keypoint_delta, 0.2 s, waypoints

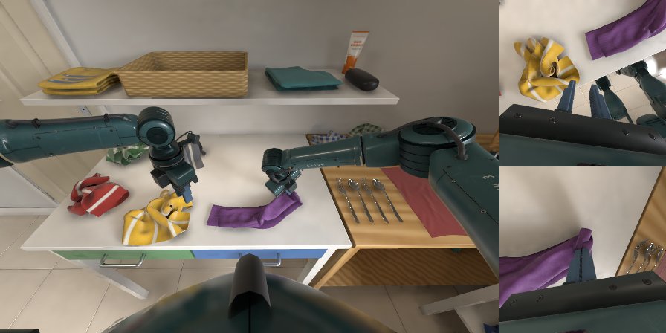R 143 502 412, 37 89 26, 72 -46 52, 2. L -179 384 299, -1 100 0, 78 1 -63, 26. Base. Head 0 43. Camera 1369, 0 68 73, 100 0 0

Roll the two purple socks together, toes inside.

R484514487514490512507492507 L500500500 B500500500 E501499
